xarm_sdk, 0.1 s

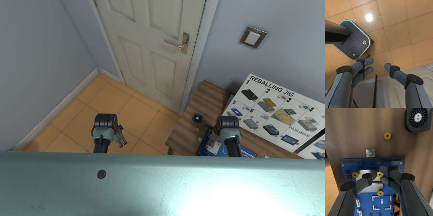R 331 -259 48, -1 0 -100, 87 -50 -1, 4, tips 0 -12 145, 12 9 146, -12 9 146. L 307 231 82, -3 3 -100, 77 64 -1, 24, tips 0 21 145, 12 -20 147, -12 -20 146. Base. Camera 113 2 872, 44 1 -90, 3 -100 0
right.set_servo_cartesian([330.7, -259.0, 48.3, -179.6, 0.1, 60.2])
right.set_gripper_position(28)
right.move_thumb(0.0, -12.1, 145.1)
right.move_index(11.5, 8.9, 145.9)
right.move_middle(-11.5, 9.4, 146.2)
left.set_servo_cartesian([306.6, 231.2, 81.8, -179.5, -2.4, 130.1])
left.set_gripper_position(160)
left.move_thumb(0.0, 20.9, 145.2)
left.move_index(11.5, -19.8, 146.6)
left.move_middle(-11.5, -20.3, 146.5)
base.move(0.0, 0.0, 0.0)

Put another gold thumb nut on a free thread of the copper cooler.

right.set_servo_cartesian([331.5, -258.1, 48.5, -179.5, 0.2, 31.6])
right.set_gripper_position(0)
right.move_thumb(0.0, -3.7, 140.8)
right.move_index(11.5, 2.6, 143.3)
right.move_middle(-11.5, 2.7, 143.5)
left.set_servo_cartesian([306.4, 231.2, 81.8, -179.5, -2.3, 130.1])
left.set_gripper_position(162)
left.move_thumb(0.0, 21.0, 145.2)
left.move_index(11.5, -20.0, 146.8)
left.move_middle(-11.5, -19.9, 146.6)
